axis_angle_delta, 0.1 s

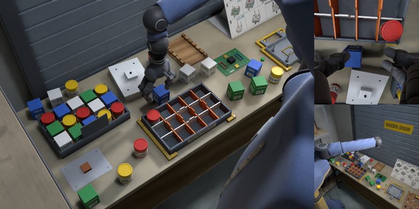R 614 -360 127, -1 0 -100, 39 92 0, 71, tips 0 -47 176, 15 46 178, -15 46 178. Base. Camera 125 452 1268, 32 -52 -79, -85 -52 0

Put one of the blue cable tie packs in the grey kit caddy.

position: 1.0 -3.4 -1.3; rotation: 0.42 -0.91 -0.01 0.4; gripper: 7.2; thumb: 0.0 0.0 0.0; index: 0.0 0.0 0.0; middle: 0.0 0.0 0.0
base: 0.0 0.0 0.0
